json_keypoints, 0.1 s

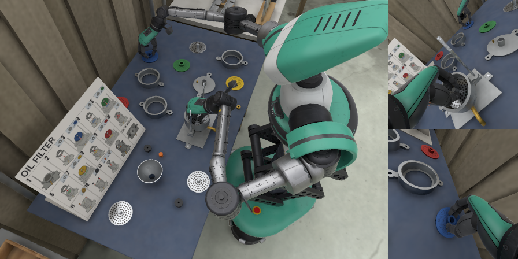R 627 -502 801, -1 1 -100, 90 44 0, 20, tips 15 29 125, 24 64 125, 6 65 125, -10 41 66, -22 39 59. L 399 -81 865, 4 -1 -100, -84 54 -5, 7, tips 15 -34 124, 24 -56 125, 5 -57 126, -10 -43 56, -22 -42 51. Base. Camera 420 562 1810, -1 -52 -85, -100 2 -1
{"right": {"points": [627.9, -503.2, 921.1, 609.0, -510.8, 801.2, 645.3, -493.1, 801.1], "thumb": [15.5, 28.9, 124.7], "index": [24.2, 64.1, 125.3], "middle": [6.1, 64.6, 125.4], "ring": [-10.1, 40.6, 66.0], "little": [-21.6, 39.5, 59.2]}, "left": {"points": [393.5, -78.9, 985.3, 387.6, -73.3, 864.8, 410.2, -87.9, 866.0], "thumb": [15.5, -34.3, 124.2], "index": [24.3, -55.9, 125.3], "middle": [5.3, -56.6, 125.8], "ring": [-10.0, -43.0, 56.2], "little": [-21.9, -42.0, 50.6]}, "base": [0.0, 0.0, 0.000]}

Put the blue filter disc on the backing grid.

{"right": {"points": [627.9, -503.1, 921.0, 612.0, -509.4, 801.1, 642.5, -494.5, 801.0], "thumb": [15.5, 38.9, 121.7], "index": [23.2, 61.1, 124.3], "middle": [6.1, 61.6, 123.4], "ring": [-10.2, 40.6, 64.0], "little": [-21.4, 39.5, 58.9]}, "left": {"points": [393.8, -79.0, 985.9, 386.1, -72.3, 865.3, 412.1, -89.2, 866.7], "thumb": [15.4, -33.0, 123.9], "index": [24.3, -58.9, 125.2], "middle": [5.3, -59.6, 125.8], "ring": [-10.2, -42.8, 56.1], "little": [-21.6, -42.0, 50.5]}, "base": [0.0, -0.2, 0.000]}
